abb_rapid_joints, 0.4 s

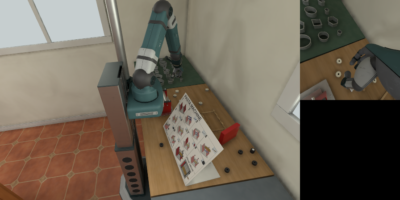R joints -57 34 120 5 28, 292 407 178, -36 -3 -93, 79 52 -32, 12, tips 17 28 106, 17 66 108, 6 44 74. Torso joints 824. Base. Camera 89 -711 865, -1 78 -62, 100 -5 -8
MoveAbsJ [-56.7,33.6,120.5,5.5,27.9], vmax, fine, tool0;
g_MoveTo 11.8;
Set_thumb [17.3,28.0,106.4];
Set_index [17.3,66.1,107.9];
Set_middle [6.4,43.5,74.0];
Set_torso [823.9];
Set_base [0.0,0.0,0.0];

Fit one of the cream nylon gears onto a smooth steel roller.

MoveAbsJ [-57.0,36.6,118.8,-4.1,13.2], vmax, fine, tool0;
g_MoveTo 11.3;
Set_thumb [17.3,28.1,106.4];
Set_index [17.2,66.0,107.9];
Set_middle [6.4,43.6,74.2];
Set_base [0.1,0.0,0.0];
